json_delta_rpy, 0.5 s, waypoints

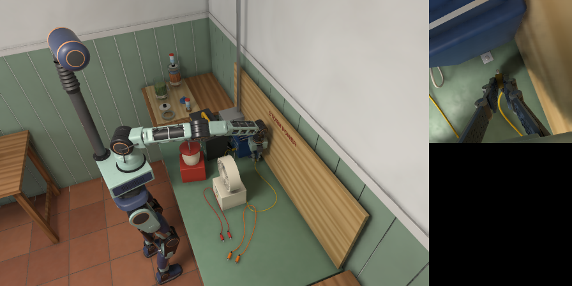R 692 -172 846, 7 16 -98, 93 -36 1, 13. Base. Camera -112 -1129 2149, 35 64 -69, 85 -53 -5

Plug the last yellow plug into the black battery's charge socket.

{"arm": {"position": {"x": -96.8, "y": 64.3, "z": 118.3}, "rotation": {"roll": 0.4, "pitch": 0.3, "yaw": -23.2}, "grip": 0.00}, "base": {"forward": 0.1, "left": -0.1, "turn_left": 0.0}}
